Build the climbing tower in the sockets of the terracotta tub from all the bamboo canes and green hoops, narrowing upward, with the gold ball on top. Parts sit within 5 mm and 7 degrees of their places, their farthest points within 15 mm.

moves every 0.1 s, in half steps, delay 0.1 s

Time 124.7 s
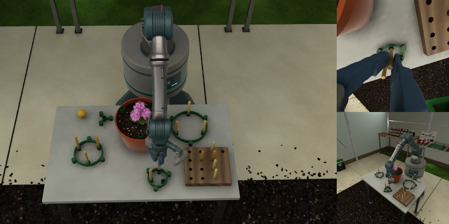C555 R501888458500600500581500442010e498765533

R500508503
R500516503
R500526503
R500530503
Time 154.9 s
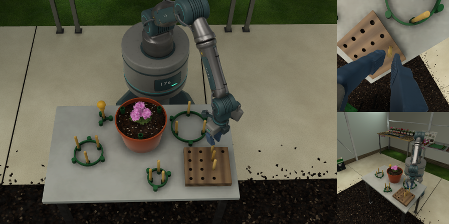C555 R560883483499600501577500564019e528758548

R499502502
hold
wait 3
R497500500
hold
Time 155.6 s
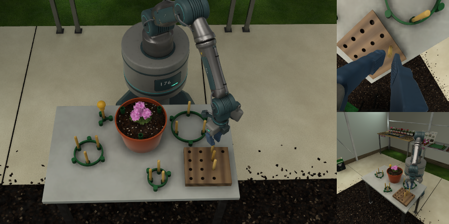C555 R560884483499600500578500563019e528758548

hold
hold
R500524503
R501544506498498499500
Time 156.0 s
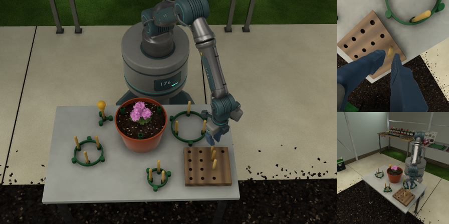C555 R560883483499600500578500563019e528758547

R501556506
R500548503
R497536500
R494522498
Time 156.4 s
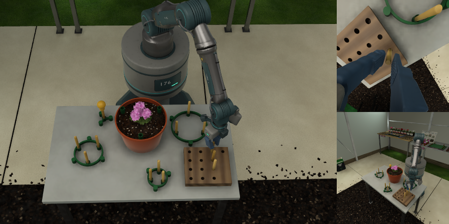C555 R560893484500600500577500564019e530762544

hold
hold
hold
R499502502500500500482
